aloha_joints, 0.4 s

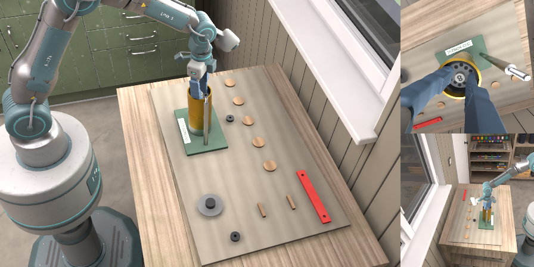R joints -19 26 102 0 51 46, 541 176 202, 2 0 -100, 45 89 1, 31. Torso joints 200. Base. Camera 492 -837 1182, 3 64 -77, 100 -4 0
[-0.332, 0.457, 1.781, -0.002, 0.884, 0.799, 0.34, 0.200, 0.000, 0.000, 0.000]

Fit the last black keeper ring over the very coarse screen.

[-0.328, 0.450, 1.784, 0.002, 0.888, 0.793, 0.27, 0.200, 0.000, 0.000, 0.000]
